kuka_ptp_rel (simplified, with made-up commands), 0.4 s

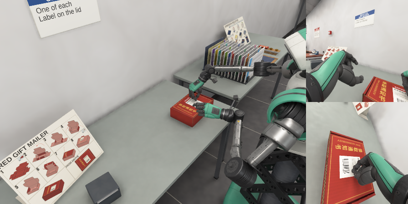R joints 67 33 -62 80 72 -61 -14, 592 -84 89, -3 -3 -100, 61 79 -4, 0, tips 14 42 119, 24 45 123, 3 44 122, -10 42 59, -22 41 54. L joints 32 44 -67 131 -50 -86 124, 483 108 189, 87 -22 -45, -48 -63 -61, 26, tips 15 -18 124, 15 -75 125, 6 -44 74, -10 -41 66, -21 -39 59. Torso joints 252. Base. Camera 97 1002 930, 50 -63 -59, -81 -59 -6

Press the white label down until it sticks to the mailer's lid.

R: PTP_REL {A1 0.04, A2 -0.19, A3 -0.03, A4 -0.33, A5 0.03, A6 0.01, A7 -0.14}
R: SET_thumb({thumb_x -3.3, thumb_y -23.8, thumb_z 10.2})
R: SET_index({index_x 3.8, index_y 11.5, index_z 6.2})
R: SET_middle({middle_x 0.8, middle_y 10.7, middle_z 7.0})
R: SET_ring({ring_x -0.8, ring_y 1.0, ring_z -2.9})
R: SET_little({little_x -0.3, little_y 1.0, little_z -2.1})
L: PTP_REL {A1 0.03, A2 0.02, A3 0.05, A4 -0.14, A5 0.12, A6 0.12, A7 0.09}
L: GRIP(25.6)
